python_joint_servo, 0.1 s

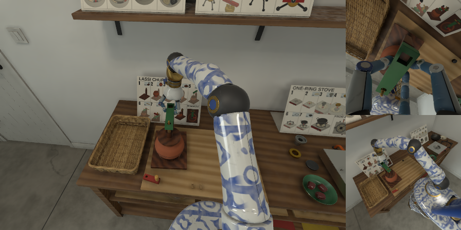R joints -9 47 23 60 -13 76 116, 599 215 269, -5 6 -100, 4 -100 -6, 34, tips 0 -33 147, 15 15 143, -15 15 143. Torso joints 579. Base. Camera 21 159 826, 70 7 -71, 9 -100 0
arm.servo_j([-0.149, 0.817, 0.400, 1.055, -0.221, 1.334, 2.018])
arm.gripper.move(0.034)
arm.move_thumb(0.000, -0.033, 0.147)
arm.move_index(0.015, 0.015, 0.143)
arm.move_middle(-0.015, 0.015, 0.143)
torso.move(0.579)
base.move(0.000, 0.000, 0.000)

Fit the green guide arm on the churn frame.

arm.servo_j([-0.148, 0.818, 0.399, 1.062, -0.221, 1.326, 2.018])
arm.gripper.move(0.020)
arm.move_thumb(0.000, -0.014, 0.141)
arm.move_index(0.009, 0.005, 0.139)
arm.move_middle(-0.009, 0.004, 0.138)
